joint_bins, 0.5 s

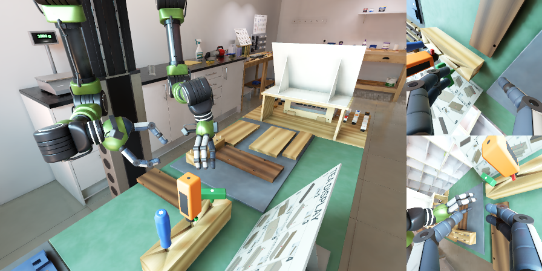R joints 39 -13 113 96 -104 73, 441 -222 230, 60 61 -52, 8 -69 -72, 41, tips 0 -30 145, 12 28 147, -12 28 147. L joints -37 10 97 -15 -105 -35, 509 -86 136, 39 -44 -81, -19 82 -54, 86, tips 0 52 146, 12 -51 147, -12 -51 147. Torso joints 727. Base. Camera 847 -538 534, -55 70 -46, 79 61 -1

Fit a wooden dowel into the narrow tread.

128 128 128 128 128 128 83 128 128 128 128 128 128 128 128 128 123 140 117 101 147 62 174 128 128 128 128 128 128 128 128 128 128 128 128 128
